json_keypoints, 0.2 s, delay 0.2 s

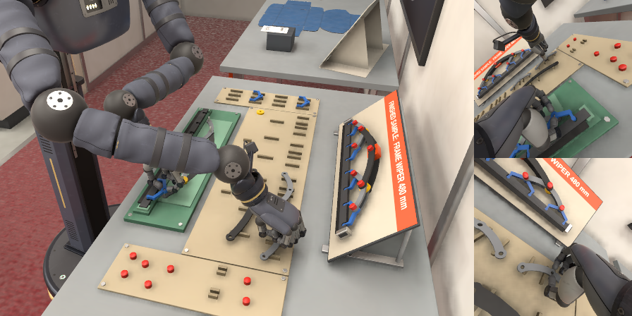R 693 -193 5, 0 0 -100, 98 20 0, 5, tips 18 32 106, 18 61 108, 6 44 74, -10 40 66, -22 39 59. L 400 -181 25, 4 -6 -100, -100 -9 -3, 4, tips 17 -33 107, 18 -59 108, 7 -45 63, -10 -44 56, -22 -42 51. Camera 865 -791 658, -34 74 -58, 90 43 2
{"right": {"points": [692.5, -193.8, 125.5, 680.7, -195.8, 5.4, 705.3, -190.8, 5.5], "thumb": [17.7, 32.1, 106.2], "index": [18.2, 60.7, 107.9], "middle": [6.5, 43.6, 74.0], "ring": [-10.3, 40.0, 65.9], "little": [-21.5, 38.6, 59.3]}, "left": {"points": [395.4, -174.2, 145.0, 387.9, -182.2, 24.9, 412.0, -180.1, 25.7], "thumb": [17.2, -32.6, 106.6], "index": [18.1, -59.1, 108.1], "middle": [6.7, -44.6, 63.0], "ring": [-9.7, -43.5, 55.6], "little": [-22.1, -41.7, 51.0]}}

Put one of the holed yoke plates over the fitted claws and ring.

{"right": {"points": [692.6, -193.6, 125.8, 682.4, -195.4, 5.7, 703.9, -191.0, 5.8], "thumb": [17.6, 34.1, 104.5], "index": [18.1, 57.2, 106.2], "middle": [6.5, 43.6, 72.0], "ring": [-10.3, 40.0, 63.9], "little": [-21.0, 39.6, 57.8]}, "left": {"points": [396.1, -174.4, 136.8, 390.6, -182.3, 16.7, 410.5, -180.5, 17.4], "thumb": [17.7, -38.5, 103.4], "index": [19.2, -52.4, 104.7], "ring": [-9.8, -43.7, 55.4], "little": [-21.4, -41.0, 51.7]}}
